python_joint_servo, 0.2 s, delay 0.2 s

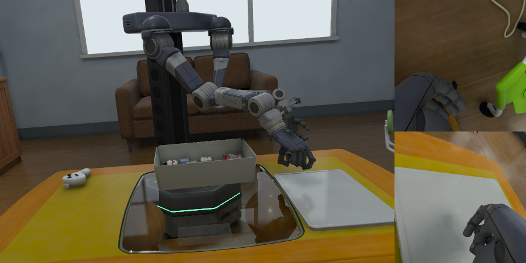R joints -9 49 30 41 -14 -50 -13, 701 -214 497, 0 0 -100, 100 0 0, 28, tips 16 17 107, 16 77 108, 6 44 74, -10 40 66, -22 39 60. L joints -57 18 100 89 18 -67 107, 505 287 467, 91 -33 -25, 21 -15 97, 33, tips 15 -23 125, 21 -71 125, 4 -71 125, -12 -72 122, -28 -74 109. Torso joints 296. Camera 1163 -1140 905, -67 70 -25, 73 68 -7
right.servo_j([-0.153, 0.858, 0.523, 0.714, -0.249, -0.872, -0.234])
right.gripper.move(0.028)
right.move_thumb(0.016, 0.017, 0.107)
right.move_index(0.016, 0.077, 0.108)
right.move_middle(0.006, 0.044, 0.074)
right.move_ring(-0.010, 0.040, 0.066)
right.move_little(-0.022, 0.039, 0.060)
left.servo_j([-1.003, 0.308, 1.750, 1.551, 0.317, -1.175, 1.869])
left.gripper.move(0.033)
left.move_thumb(0.015, -0.023, 0.125)
left.move_index(0.021, -0.071, 0.125)
left.move_middle(0.004, -0.071, 0.125)
left.move_ring(-0.012, -0.072, 0.122)
left.move_little(-0.028, -0.074, 0.109)
torso.move(0.296)

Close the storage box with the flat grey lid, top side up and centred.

right.gripper.move(0.023)
right.move_thumb(0.054, 0.041, 0.108)
right.move_index(0.017, 0.104, 0.116)
right.move_middle(0.004, 0.054, 0.106)
right.move_ring(-0.010, 0.040, 0.082)
right.move_little(-0.022, 0.039, 0.064)
left.servo_j([-1.002, 0.308, 1.749, 1.552, 0.316, -1.176, 1.870])
left.gripper.move(0.034)
left.move_thumb(0.015, -0.022, 0.125)
left.move_index(0.021, -0.071, 0.126)
